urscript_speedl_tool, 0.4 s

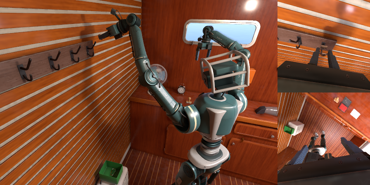R 516 304 1210, 0 100 0, 90 0 44, 110. L -207 117 919, -87 41 28, 31 0 95, 28. Camera 1801, 1 46 89, 100 -1 0

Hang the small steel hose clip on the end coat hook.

speedl(in_tool([0.000, 0.000, 0.000, 0.00, 0.00, 0.00]), a=5) # right
rq_move(0) # right
speedl(in_tool([0.004, 0.002, 0.034, 0.00, 0.00, 0.00]), a=5) # left
rq_move(222) # left
